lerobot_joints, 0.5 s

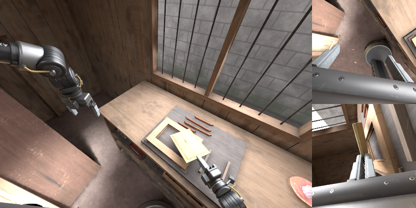R joints -19 40 -43 119 27 -7 -74, 387 -202 113, 89 39 -22, -19 -12 -97, 6. L joints -51 139 29 108 -51 18 148, 495 394 300, 0 0 -100, 0 -100 0, 110. Torso joints 909. Base. Camera 131 7 758, 71 6 -70, 8 -100 0
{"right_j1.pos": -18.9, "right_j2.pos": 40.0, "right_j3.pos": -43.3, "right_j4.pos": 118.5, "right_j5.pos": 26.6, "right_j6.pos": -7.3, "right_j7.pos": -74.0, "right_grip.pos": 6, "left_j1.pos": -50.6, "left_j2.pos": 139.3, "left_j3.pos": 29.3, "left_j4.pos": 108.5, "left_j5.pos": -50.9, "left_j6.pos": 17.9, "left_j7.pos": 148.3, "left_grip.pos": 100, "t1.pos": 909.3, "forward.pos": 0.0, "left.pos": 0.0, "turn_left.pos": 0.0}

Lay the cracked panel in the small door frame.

{"right_j1.pos": 0.6, "right_j2.pos": 46.6, "right_j3.pos": -46.7, "right_j4.pos": 106.7, "right_j5.pos": 3.0, "right_j6.pos": 4.3, "right_j7.pos": -60.0, "right_grip.pos": 0, "left_j1.pos": -50.6, "left_j2.pos": 139.3, "left_j3.pos": 29.3, "left_j4.pos": 108.5, "left_j5.pos": -50.9, "left_j6.pos": 17.9, "left_j7.pos": 148.3, "left_grip.pos": 100, "t1.pos": 909.3, "forward.pos": 0.0, "left.pos": 0.0, "turn_left.pos": 0.0}
